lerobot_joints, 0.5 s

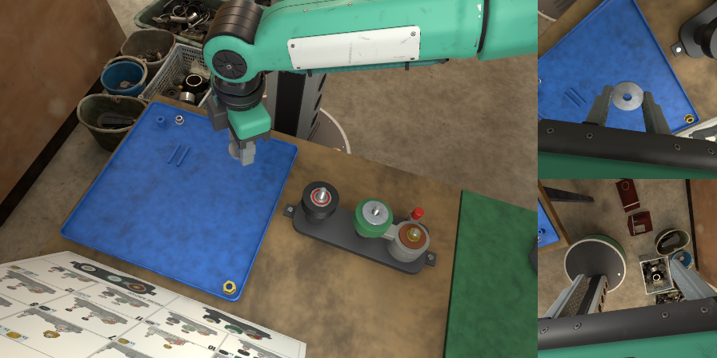R joints 117 76 -84 123 -66 113 -128, 398 -380 1161, 0 0 -100, 0 -100 0, 110. L joints 112 35 -115 116 -78 72 36, 498 128 963, 0 -1 -100, 62 78 -1, 40. Torso joints 604. Camera 822 317 1472, -48 -20 -85, -44 89 4
{"right_j1.pos": 117.0, "right_j2.pos": 76.2, "right_j3.pos": -83.9, "right_j4.pos": 122.6, "right_j5.pos": -65.5, "right_j6.pos": 112.8, "right_j7.pos": -128.2, "right_grip.pos": 100, "left_j1.pos": 112.2, "left_j2.pos": 35.4, "left_j3.pos": -115.0, "left_j4.pos": 116.3, "left_j5.pos": -78.3, "left_j6.pos": 71.5, "left_j7.pos": 36.5, "left_grip.pos": 36, "t1.pos": 604.4}

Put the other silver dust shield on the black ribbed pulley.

{"right_j1.pos": 116.9, "right_j2.pos": 76.3, "right_j3.pos": -84.0, "right_j4.pos": 122.6, "right_j5.pos": -65.7, "right_j6.pos": 112.8, "right_j7.pos": -128.3, "right_grip.pos": 100, "left_j1.pos": 116.8, "left_j2.pos": 51.5, "left_j3.pos": -117.6, "left_j4.pos": 118.7, "left_j5.pos": -78.4, "left_j6.pos": 77.4, "left_j7.pos": 23.3, "left_grip.pos": 27, "t1.pos": 605.4}
